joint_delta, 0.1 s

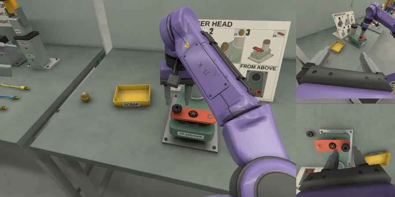R joints -51 116 -106 94 55 138 153, 481 -361 1018, 0 0 -100, -9 100 0, 45. L joints 144 67 77 125 112 46 -11, 427 70 1171, 48 -79 -38, -87 -50 -5, 94. Torso joints 610. Base. Camera 71 -366 1391, 73 16 -67, 16 -98 -7

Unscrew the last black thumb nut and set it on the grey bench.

R476486507519506473523500 L500500500500500500500500 B500500500
